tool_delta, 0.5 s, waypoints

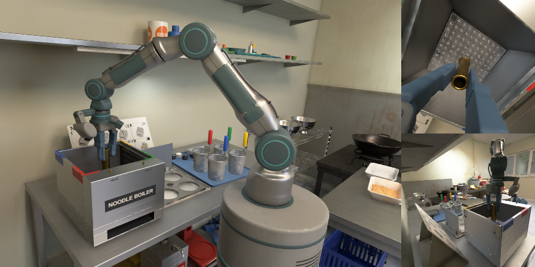R -339 371 926, 0 100 0, -51 1 -86, 27. Base. Camera 602, 2 27 96, 100 -6 0

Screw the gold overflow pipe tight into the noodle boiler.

R489491501501500626474 B500500500
